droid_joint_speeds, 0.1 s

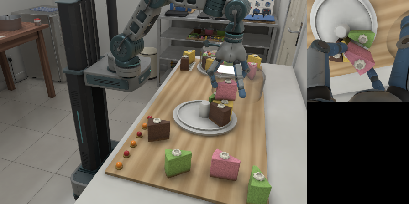R joints 54 -45 27 77 0 76 -40, 588 -207 159, 0 0 -100, 87 50 0, 70, tips 0 -45 157, 115 0 145, 0 44 157, -119 0 143. Torso joints 586. Base. Camera 619 -1132 574, -28 82 -49, 95 33 0

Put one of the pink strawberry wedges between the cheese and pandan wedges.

[0.04, -0.04, 0.05, 0.14, 0.01, -0.16, -0.01, 0.66, 0.000, 0.000, 0.000, 0.000, 0.000, 0.000, 0.000, 0.000, 0.000, 0.000, 0.000, 0.000, 0.000, 0.000, 0.000, 0.00]
